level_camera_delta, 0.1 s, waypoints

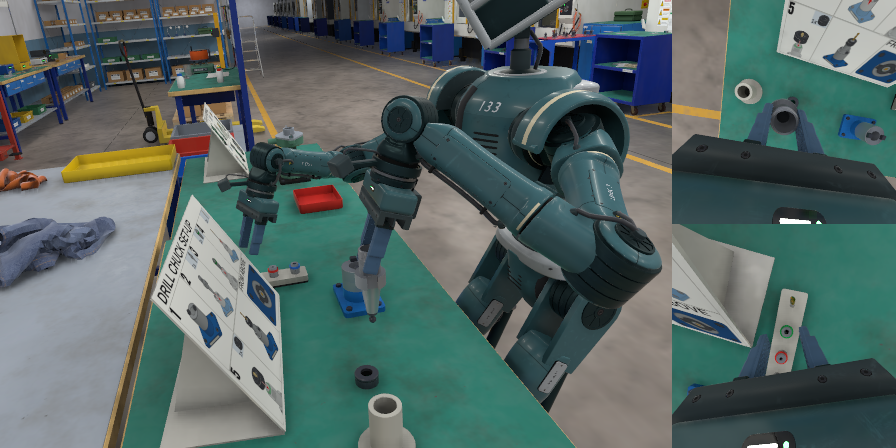R -237 501 1093, -29 94 -19, -59 -2 81, 42. L 23 346 683, -31 95 -6, -18 0 98, 32. Base. Camera 1406, -3 39 92, 100 7 0

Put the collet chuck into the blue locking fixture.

R500500500500500500500 L499496533500507500468 B500500500
